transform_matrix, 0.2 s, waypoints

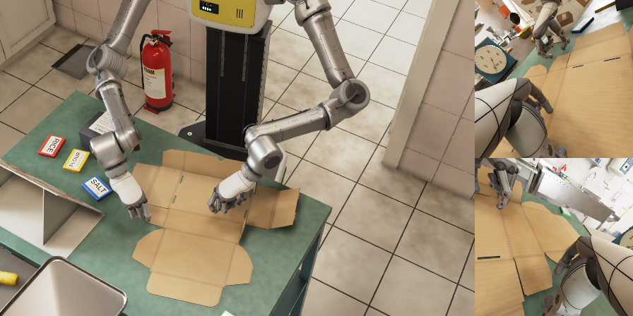R 785 -42 837, -1 14 -99, 66 74 10, 22, tips 15 24 122, 17 77 123, 6 47 80, -11 43 72. L 687 194 847, 0 0 -100, -69 72 0, 39, tips 13 -13 128, 16 -89 129, 6 -47 80, -11 -43 71. Base. Camera 1778 466 2362, -64 -15 -75, -28 96 5
right matrix: -0.747 0.664 -0.009 0.785 0.657 0.741 0.136 -0.042 0.098 0.096 -0.991 0.837; gripper: 0.022; thumb: 0.015 0.024 0.122; index: 0.017 0.077 0.123; middle: 0.006 0.047 0.080; ring: -0.011 0.043 0.072
left matrix: -0.725 -0.689 0.000 0.687 -0.689 0.725 -0.001 0.194 0.001 0.000 -1.000 0.847; gripper: 0.039; thumb: 0.013 -0.013 0.128; index: 0.016 -0.089 0.129; middle: 0.006 -0.047 0.080; ring: -0.011 -0.043 0.071
base: 0.000 0.000 0.000

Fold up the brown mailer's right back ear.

right matrix: -0.747 0.664 -0.011 0.785 0.657 0.741 0.135 -0.042 0.098 0.094 -0.991 0.831; thumb: 0.015 0.023 0.122; middle: 0.006 0.048 0.080
left matrix: -0.723 -0.691 0.002 0.687 -0.691 0.723 -0.003 0.195 0.000 -0.003 -1.000 0.839; gripper: 0.038; index: 0.016 -0.088 0.128; middle: 0.007 -0.047 0.080; ring: -0.010 -0.043 0.072
